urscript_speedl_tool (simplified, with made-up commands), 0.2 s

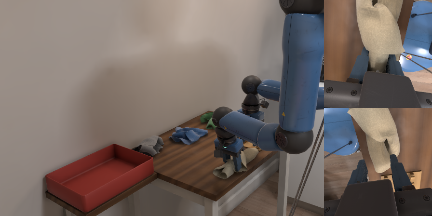R 308 623 1351, -3 100 -3, -76 0 65, 45. L 232 682 1269, 20 95 23, 74 0 -67, 34. Base. Camera 702, -2 33 94, 100 5 0

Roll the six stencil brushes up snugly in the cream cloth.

right: speedl(in_tool([-0.002, -0.004, -0.034, 0.00, 0.04, 0.00]), a=5)
right: rq_move(112)
left: speedl(in_tool([0.000, 0.000, 0.000, 0.00, 0.00, 0.00]), a=5)
left: rq_move(162)
set_base([0.000, 0.000, 0.00])
